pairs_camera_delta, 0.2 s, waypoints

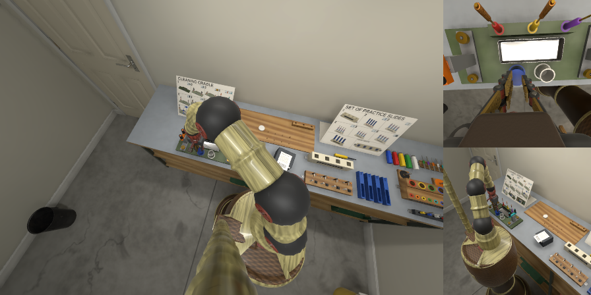R -150 8 1006, 0 39 92, 96 25 -10, 22. Base. Camera 1016, 0 -39 -92

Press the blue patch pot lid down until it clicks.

position x=+0 y=+0 z=+0 rotation rx=+0.1 ry=+0.0 rz=+0.0 grip=+1 | base forward=+0 left=+0 turn_left=+0.0
